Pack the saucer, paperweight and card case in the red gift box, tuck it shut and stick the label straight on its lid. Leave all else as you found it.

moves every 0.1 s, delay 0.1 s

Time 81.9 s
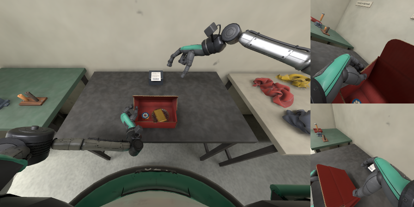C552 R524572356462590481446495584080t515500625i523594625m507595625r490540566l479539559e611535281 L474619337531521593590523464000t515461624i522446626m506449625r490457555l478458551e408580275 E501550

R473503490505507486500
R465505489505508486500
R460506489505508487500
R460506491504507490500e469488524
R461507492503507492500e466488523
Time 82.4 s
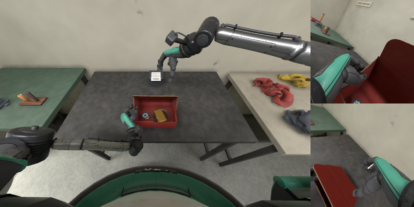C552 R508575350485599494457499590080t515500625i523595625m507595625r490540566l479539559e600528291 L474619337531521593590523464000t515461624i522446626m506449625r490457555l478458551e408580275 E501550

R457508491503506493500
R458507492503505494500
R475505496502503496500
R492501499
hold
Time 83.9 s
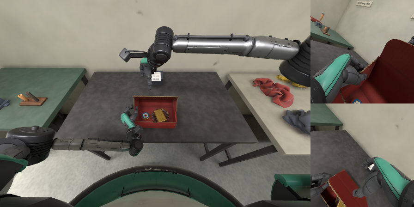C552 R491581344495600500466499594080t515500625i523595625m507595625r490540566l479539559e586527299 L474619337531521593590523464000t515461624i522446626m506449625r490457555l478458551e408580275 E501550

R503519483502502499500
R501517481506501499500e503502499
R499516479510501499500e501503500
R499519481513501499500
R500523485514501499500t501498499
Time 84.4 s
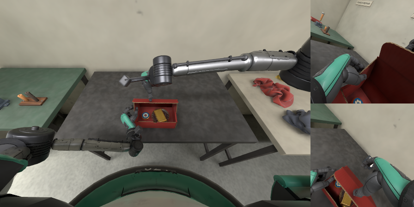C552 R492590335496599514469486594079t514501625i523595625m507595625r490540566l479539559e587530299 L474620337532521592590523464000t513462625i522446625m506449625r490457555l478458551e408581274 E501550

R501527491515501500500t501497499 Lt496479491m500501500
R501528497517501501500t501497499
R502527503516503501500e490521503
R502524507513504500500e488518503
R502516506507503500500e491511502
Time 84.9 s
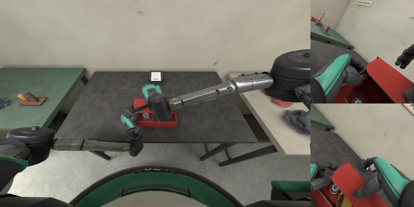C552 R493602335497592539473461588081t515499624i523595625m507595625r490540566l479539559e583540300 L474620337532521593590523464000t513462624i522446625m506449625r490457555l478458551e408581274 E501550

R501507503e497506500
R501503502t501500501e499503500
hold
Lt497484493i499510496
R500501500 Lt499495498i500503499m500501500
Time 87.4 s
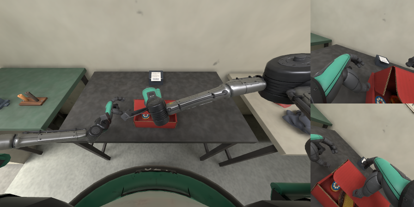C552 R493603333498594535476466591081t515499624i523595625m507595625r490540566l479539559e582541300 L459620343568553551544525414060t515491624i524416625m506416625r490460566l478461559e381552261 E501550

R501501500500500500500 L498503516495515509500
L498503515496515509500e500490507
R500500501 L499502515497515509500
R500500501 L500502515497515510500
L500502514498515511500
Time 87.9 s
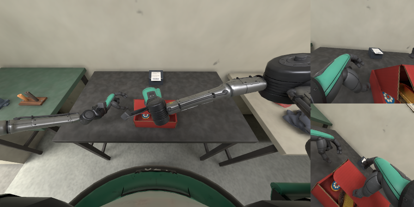C552 R493602333498594535476466591081t515499624i523595625m507595625r490540566l479539559e582541300 L459622351568568527514524404060t515491624i524416625m506416625r490460566l478461559e381548264 E501550

L501502513499515510500
L501502512499514510500
L502502511499514511500
L503501511500514512500
Rt499501500 L504502510500513512500
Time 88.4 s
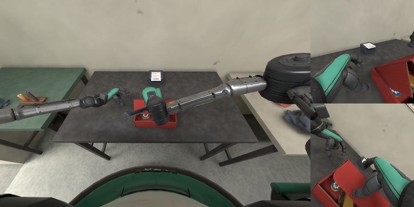C552 R493602333498594535476466591081t515499624i523595625m507595625r490540566l479539559e582541300 L459624356557581508482522404060t515491624i524416625m506416625r490460566l478461559e384549269 E501550

L506502510501513512500
L507501510502513512500
L508502509502513513500
L510501509502512513500
L511501508502512513500
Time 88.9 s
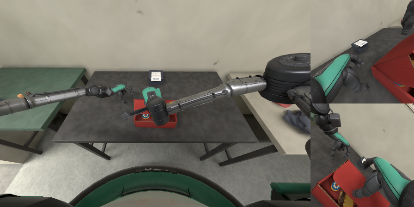C552 R493602333498594535476466591081t515499624i523595625m507595625r490540566l479539559e582541300 L463625361538593499455518412060t515491624i524416625m506416625r490460566l478461559e389549277 E501550

L512502508502511514500
Rt499502500 L512501508502510514500
L508500505502506509500
hold
Rt499502501 L500500499500500500500
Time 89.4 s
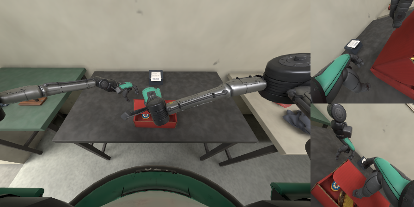C552 R493602332498594535476466591081t515499624i523595625m507595625r490540566l479539559e582541300 L466626364520598498441511420060t515491624i524416625m506416625r490460566l478461559e395547284 E501550

hold
L501501500
R501501501 L504507498
R502501501500501500500 L508513496500501500500
R503501502 L509516494e506503505
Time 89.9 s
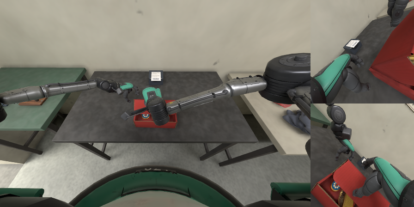C552 R493602333499594535477466591080t516500625i523595625m507595625r490540566l479539559e582541300 L468629363520598498440511421060t515491624i524416625m506416625r490460566l478461559e396548285 E501550

L509515494
R502501501501501500500t498501499 L508513495
R503503502 L507512494500501500500
R503509502502502500500 L504508494
R502515503504503501500t497501500 L502504494
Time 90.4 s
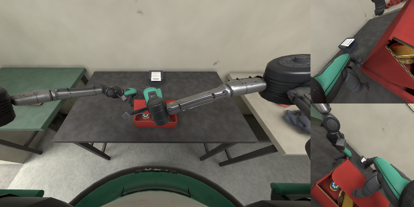C552 R494604333499593536479465591080t516500624i523595625m507595625r490540566l479539559e582542300 L472636359520598498439511421060t515491624i524416625m506416625r490460566l478461559e398550287 E501550

R502518503504504501500e492511501 L501502496
R503519505504505501500t497501500e491510501
R503519506504505500500
R503518507503505500500t497502500
R503517507500506501500
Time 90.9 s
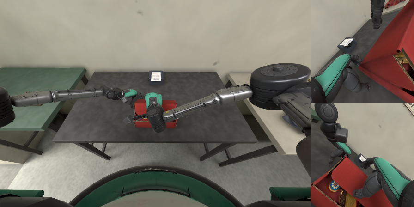C552 R495613336501591541488459590082t515498624i523595625m507595625r490541566l479539559e578548301 L472636359520598498439511421060t515491624i524415625m506416625r490460566l478461559e398550287 E501550

R503516507498507501500
R503511505499505501500t498503501
hold
Rt499504501 Li500501500
Rt500505501
R500502501500500500500r500499500
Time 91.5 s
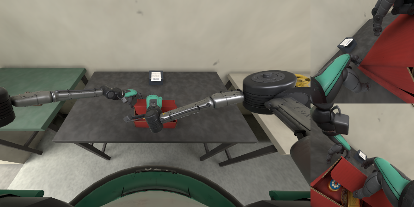C552 R496617337503592539494461592082t514497624i523595625m507595625r490541566l479539559e576552300 L472636358520598498439511421060t515491624i524415625m506416625r490460566l478461559e398550287 E501550

R501507499497500501500t500505501
R501512496495501503500t500505501
R502514495493501503500r499500501e503504498
R502514494492501503500t501505500e504502498
R504510493490501502500e507500498
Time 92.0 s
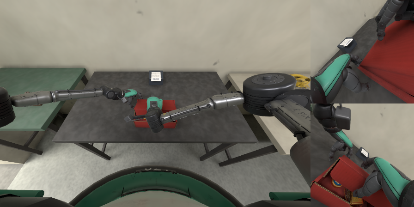C552 R496622335501595531496469595081t514498625i523595625m507595625r490540565l479539559e578553299 L472636358520598498439511421060t515491624i524416625m506416625r490460566l478461559e398550286 E501550

R506505492487500501500e510497498
R507503492485500500500t500505500e510495498
R507504492484500500500i500497501m499497501r501500500e508495498
R504506492483500500500i500495501m498494501e505496499
R502508492483500500500i500494501m498492501
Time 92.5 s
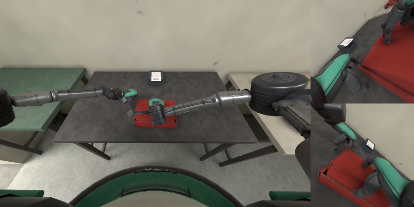C552 R499625331500600507497493600082t515502624i524598625m508600625r490540566l479539560e582551299 L472637358520598498439511421060t515491624i524416625m506416625r490460566l478461559e398550286 E501550

R500510493486500500500t500501501i500495501m498491501
R500511494489500500500m499490500
R499508496t500497500i500501500m500491500
R499504497497500500500t500496499
hold
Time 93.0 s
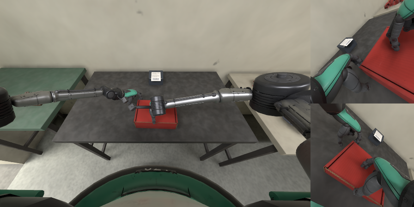C552 R499628328500599490497510599075t515502625i523593626m506591625r490540566l479539560e582551298 L472636358520598498439511421060t515491624i524416625m506416625r490460566l478461559e398550287 E501550

Ri500501500m500499501
R500502499m500501501 L499499502t500496500i500503500m500503500
R499491499m500502501 L497491507t500491500i500508500m500508500
R498479499m500502500 L494482512t500487500i500512500m500512500
R500473500500499500500m500503500 L489475514501499500500t500489500i500512500m500512500
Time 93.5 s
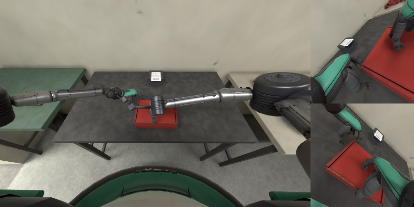C552 R499625327500599489497511599079t515499624i523595626m506591626r490540566l479539560e582550298 L471634360520598498439511421049t515485624i524421626m506421625r490460566l478461559e397549286 E501550

R505476500502498500500i500499500e508485500 L485473514502497500500t500491500i500506500m500505500
R510483501503498500500m500502500 L485480513505493500500t500498500i500505500m500505500
R513488502504497500500 L489490512508490500500t500498500
R516491503505497500500 L493496510509489499500t500501500i500502500m500501500
R516491503505497500500 L495498509510489499500t500493499i499504499m500503499r500500499l500500499
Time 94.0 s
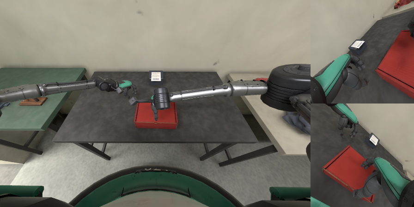C552 R503615328501600494493506600080t515499624i523594626m506594626r490540566l479539560e589544297 L465624368520598509449518416029t515476624i524432626m506432625r490460566l478461559e394546284 E501550

R516492503504497501500 L494499509510488500500t500498500i500501500m500501500r500500499l501500500
R517492502504497501500 L493500510511487500500t500495499i500503499m500503499
R518492502504498500500 L493500511512486500500t500501500i500498500m500500501r500500501l500500501
R517493502503498500500 L494501510513486500500
R515494503503498500500e514492491 L494501510514486500500t500502501
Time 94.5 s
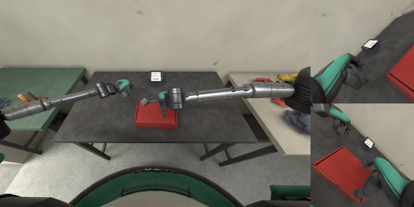C552 R513611330500600502488498599080t515499624i523594626m506594626r490540566l479539560e599542291 L461624375515592535473538412024t515472624i523433625m506433625r490460566l478461560e393563275 E501550

R512495502 L495501509514487499500
R509496501501499500500 L495501509515488499500
R505498500 L495502508515488500500
L496503508516489500500
L496503509516490500500
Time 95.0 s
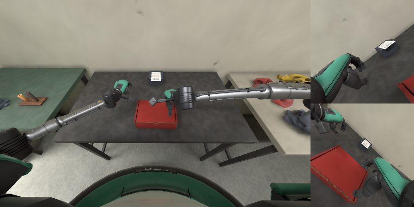C552 R517609331499600504486496599080t515499624i523594626m506594626r490540566l479539560e603540288 L457624380507581558492559419026t515474624i523433625m506433626r490460567l478461560e400580267 E501550

L497503507514492500500
L499502503508496501500
L500501500503499501500
L500499500
hold
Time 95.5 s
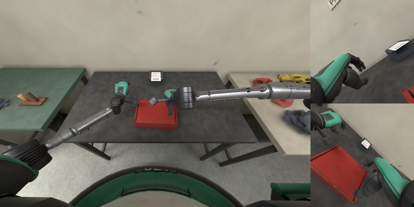C552 R517609331500600504486496599080t515499624i523594626m506594626r490540566l479539560e603540288 L456625383501571571499571429026t515474624i523433625m506433626r490460567l478461560e406586265 E501550

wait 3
L501499500
hold
hold
L500500500
B502495500
B506484500
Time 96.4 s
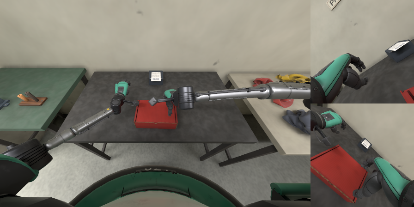C552 R518609331500600504486496599080t515499624i523594626m506594626r490540566l479539560e604540288 L456625383501570571499571430026t515474624i523433625m506433626r490460567l478461560e406586265 E501550

B511471501
B516459501
B519451500
B521445500
B521444501
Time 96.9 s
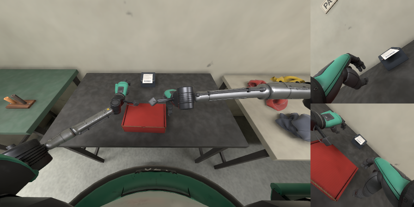C552 R517609331500600504486496599080t515499624i523594626m506594626r490540566l479539560e603540288 L456625383501571571499571430026t515474624i523433625m506433626r490460567l478461560e405586265 E501550

B521445501
B519451501
B516458500
B511469500
B507481500
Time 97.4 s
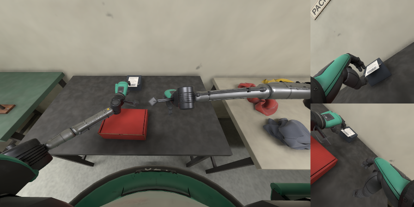C552 R517609330499600504486496599080t515499624i523594626m506594626r490540566l479539560e602540287 L455625383500571571499571429026t515474624i523433625m506433626r490460567l478461560e404585264 E501550

hold
hold
hold
hold
hold
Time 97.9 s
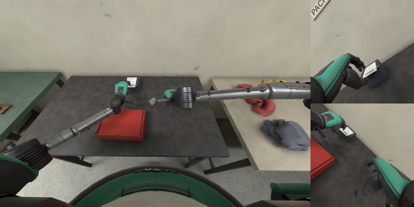C552 R517609331500600504486496599080t515499624i523594626m506594626r490540566l479539560e604540288 L456625383501570571499571430026t515474624i523433625m506433626r490460567l478461560e406586265 E501550

hold
hold
hold
hold
hold
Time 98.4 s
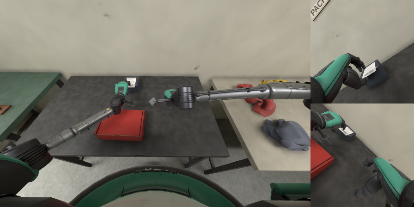C552 R517609331500600504486496599080t515499624i523594626m506594626r490540566l479539560e603540288 L456625383501570571499571430026t515474624i523433625m506433626r490460567l478461560e406586265 E501550

L499499501
L498499502
L497499502500499500500
hold
L500500500
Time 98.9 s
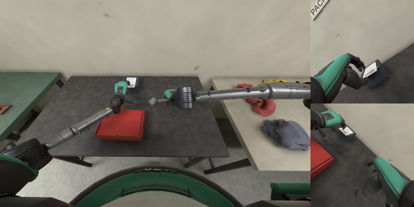C552 R517609331500600504486496599080t515499624i523594626m506594626r490540566l479539560e603540288 L455624384500571571500571429026t515474624i523433625m506433626r490460567l478461560e406585265 E501550

hold
hold
hold
L500507505
L500514510
L500515513
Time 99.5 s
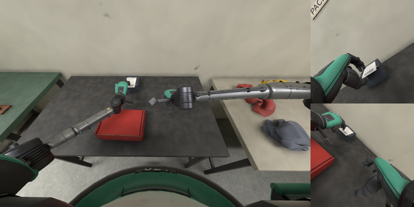C552 R517609331500600504486496599080t515499624i523594626m506594626r490540566l479539560e603540288 L455628386500571571500571430026t515474624i523433625m506433626r490460567l478461560e408587267 E501550

L500513513
L500509512
L500504511
L500501511
L499501510
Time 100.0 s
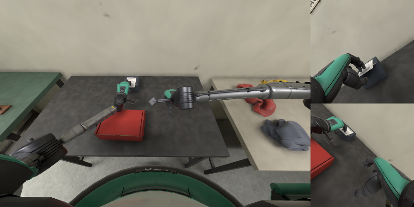C552 R517609331500600504486496599080t515499624i523594626m506594626r490540566l479539560e603540288 L455632393500571571500571429026t515474624i523433625m506433626r490460567l478461560e415588271 E501550

L500500506
hold
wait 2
L500500500
Lt500497500i500502501m500504500
Lt500494500i500504501m500506500
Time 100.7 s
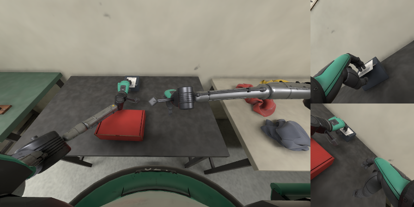C552 R517609331500600504486496599080t515499624i523594626m506594626r490540566l479539560e603540288 L455632394500571571499571429025t515473624i523433625m506434626r490460567l478461560e416588272 E501550

Li500505500m500506500
Lt500495500i500507500m500506500
Lt500496500i500507500m500506500
Lt500496500i500506500m500506500
Lt499496500i500507499m500501499
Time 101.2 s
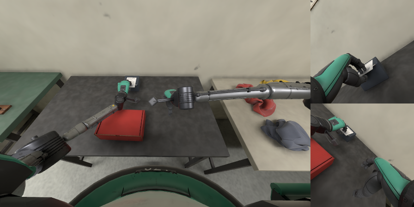C552 R517609331500600504486496599080t515499624i523594626m506594626r490540566l479539560e603540288 L455632394500570571500571430008t516466625i523442626m506442626r490460567l478461560e416588272 E501550

Lt499495500i500507500
Lt500494500i500506500
Lt500497499i500503499m500501500
Lt501490496i499505497m500504498r500500498l501500499
Li499504497r500500497l501499498
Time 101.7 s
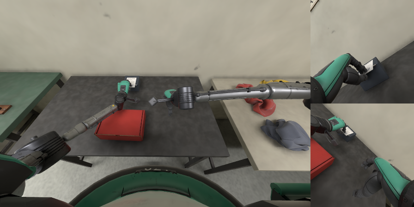C552 R517609331500600504486496599080t515499624i523594626m506594626r490540566l479539560e603540288 L455632394500570571500571430005t515465625i524447626m506444625r490460566l478461560e416588272 E501550

L500499500i499503498m500503499
L500491501m500501500r500500497l500500498
L500481502i499505498r500499498l500500498
L500475502i498506497m500502499r500499498
L500474501t500495499i498507498m500503499r500499498l500499498e487490503
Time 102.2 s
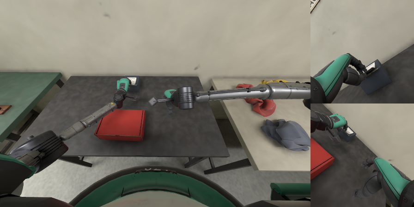C552 R517609331500600504486496599080t515499624i523594626m506594626r490540566l479539560e603540288 L455625395500571571500571429000t515459623i524447625m506446624r490459562l479460556e413586272 E501550

L500474500t500494498i499506497m500504498
L500474501t501493498i499505498r500500498l500499498
L500473499t501490497i499505498m499505498
L500473494501501499500i498506498r500499498
L500478476503501499500t501489496i498507497m499506497l500500499
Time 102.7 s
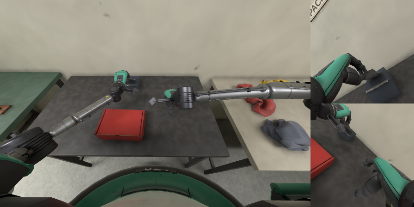C552 R517609331500600504486496599080t515499624i523594626m506594626r490540566l479539560e603540288 L455611394501570571500571430000t515459623i523448625m506446624r490459560l478459554e406581272 E501550

L500484456506502499500t502488496i498508497m500507497r500499498e474497471
L500488446507502499500t502486495i498509497m500507496l500500499e472496465
L500490445507502499500t502485494i498509496m500508496l500499499e475495464
L501493446507502500500t502484494i498510496m499508496r499499499l501499499e478494465
L501494446507501500500t502483493i498511496m499509496r499499499l501499499e479490468
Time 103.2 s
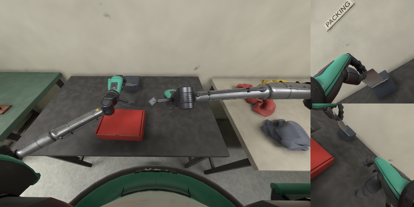C552 R517609331500600504486496599080t515499624i523594626m506594626r490540566l479539560e603540288 L455604367504561579498579439000t515459623i523449625m506447624r490458558l478458553e392578255 E501550

L501496445506501499500
L500498445505501499500
L500500445504501499500
L500503445503500499500
L499506447
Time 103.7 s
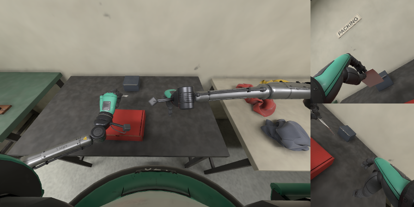C552 R517609331499600504486496599080t515499624i523594626m506594626r490540566l479539560e603540288 L455602338505554584499584446000t515459624i523449626m506448624r490457557l478458552e383570240 E501550

L499508450502499499500
L499509458e495490489
L499509468i498510495m500509495r500500499l500500499
L499505483
L500502494
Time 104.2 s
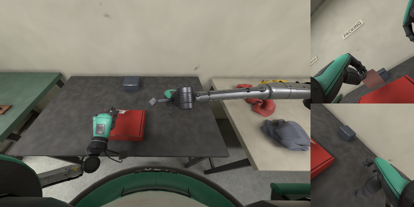C552 R517609331500600504486496599080t515499624i523594626m506594626r490540566l479539560e603540288 L454606318505553585500585447000t515459624i524450625m506448624r490457556l478458551e380565234 E501550

hold
hold
L500512500500499500500
L499523499
L499523496499499500500
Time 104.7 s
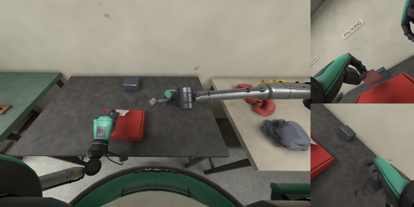C552 R517609331500600504486496599080t515499624i523594626m506594626r490540566l479539560e603540288 L454611318504553585501585447000t515459624i524450625m507448624r490457556l478458551e382569233 E501550

L499519494497500500500
L500516493496500500500
L500513492496500500500
L499511492496500500500
L499510493496500500500
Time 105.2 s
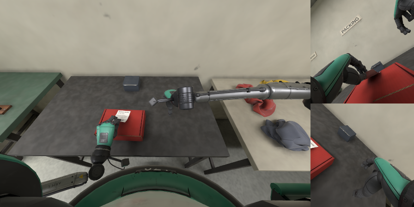C552 R517609331500600504486496599080t515499624i523594626m506594626r490540566l479539560e603540288 L453620314504558581501581442000t515459624i524450625m507448624r490457556l478458551e383570231 E501550

L500507496497500500500i497509496m498510494
hold
hold
L500499500
hold
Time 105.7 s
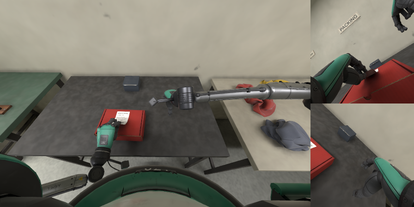C552 R517609331500600504486496599080t515499624i523594626m506594626r490540566l479539560e603540288 L453622313504560580501580440000t515459624i524449625m504448624r490457556l478458551e383570231 E501550

L498501500499500500500
L497503501498500500500
L498505500497501501500
L499506498496500501500
L500504498497500500500
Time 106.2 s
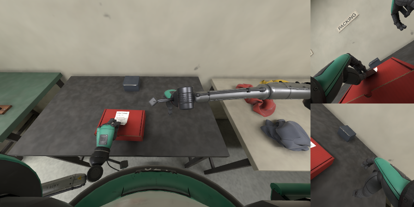C552 R517609331500600504486496599080t515499624i523594626m506594626r490540566l479539560e603540288 L452624313504564577500577436000t515459624i524449625m504448624r490457556l478458551e382569231 E501550

hold
hold
L500498503493500501500t501488495i498508497m501508495
L500497506486501502500t500496499i499503499m501503499
L500496507483501502500t500501500i500499500m500499500
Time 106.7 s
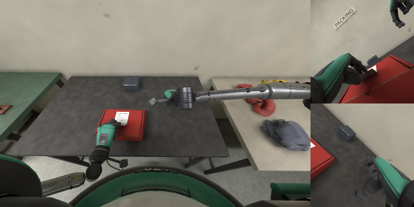C552 R517609331500600504486496599080t515499624i523594626m506594626r490540566l479539560e603540288 L453624314503572570499570428000t515460624i524449625m504448624r490457556l478458551e381567233 E501550

L500496507483501502500t500501500i500498500m499498500
L500497507483501502500t500501500i500498500m499498500
L500499505483501501500t500502500i500498500m499497500
L500501504483500501500t500507500i501492500m500494500r500501501l500501501
L500503505483500501500t500516501i500486500m501487501r500502504l500500503
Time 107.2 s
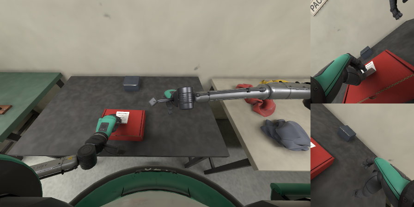C552 R517609331500600504486496599080t515499624i523594626m506594626r490540566l479539560e603540288 L453624316502590543496544410001t515461623i524445625m503444624r490457556l478458551e378561237 E501550

L500504505483500501500t500524501i500484500m502483502l501502505
L499505505483500501500t501524500i499488500m502488501r500501507l500501503
L499504505483499500500t501517499l501502504
L500503503482499500500t500510499r500500504
L500503503482500501500m501499500r500500502l501501503
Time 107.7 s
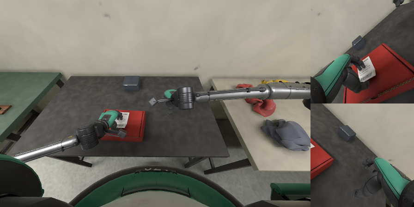C552 R517609331500600504486496599080t515499624i523594626m506594626r490540566l479539560e603540288 L453627317501599512496512401044t516487623i524428625m505428625r490460564l478461557e379561243 E501550

L500503503483500501500t499502500r500500502
L500504502483500501500t499499501e506507517
L500504502484500500500t499497501l500500501
L501502501490500500500t500492501
Lt500497500i500501500m500501500
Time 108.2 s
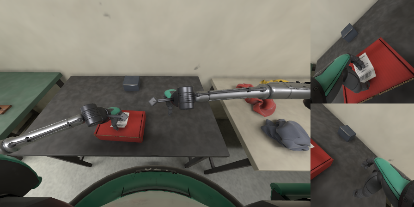C552 R517609331500600504486496599080t515499624i523594626m506594626r490540566l479539560e603540288 L453628317499599485495485401042t515485624i523429625m506428625r490460566l478461559e382565250 E501550

Lt501489499i500504499m500505499r500500498l501500499
Lt501483497i499508499m500509498r500500497l501500497
Lt501481496i499508498m500508497r500500498l501500498
L499500497t500496500i500497501m500497500
L499499494501500500500t499522504i501478503m500478503r500500501l500500501
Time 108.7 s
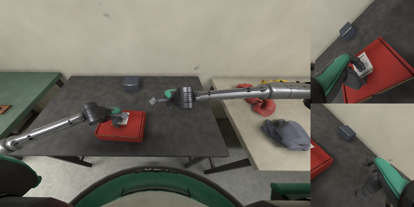C552 R517609331500600504486496599080t515499624i523594626m506594626r490540566l479539560e603540288 L453628317499599484495484401016t516466621i523435624m506435623r490460564l479461557e382565250 E501550

L500499492502500500500t499533504i501468502m500472504r500500502l500500502
L500500491502500500500t499532501i501469500m500474501
L499503492502499500500i501472497m500479499
L499504492i500480496m500484498
L499503493500500500500i500492498m500486498
